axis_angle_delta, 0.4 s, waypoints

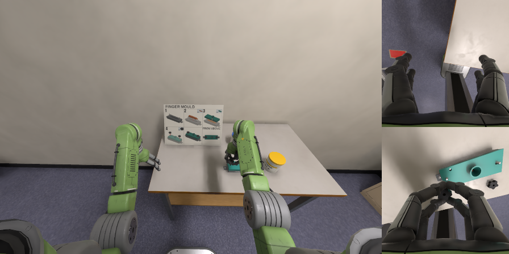R 541 -229 105, 1 0 -100, -29 -96 0, 0, tips 19 -4 145, 18 7 145, -18 8 146, -18 -5 146. L 467 251 138, 0 0 -100, 16 -99 0, 126, tips 18 74 147, 18 -74 147, -18 -74 147, -18 74 147. Base. Camera 117 2 743, 74 1 -67, 2 -100 0

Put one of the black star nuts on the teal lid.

right position: -1.6 -1.2 -2.4; rotation: 0.00 0.01 1.00 22.0; thumb: -0.1 0.7 -0.3; index: 0.0 -1.2 -0.6; middle: 0.0 -1.5 -0.7; ring: 0.0 1.6 -0.8
left position: 0.0 0.0 0.0; rotation: 0.69 -0.71 -0.12 0.1
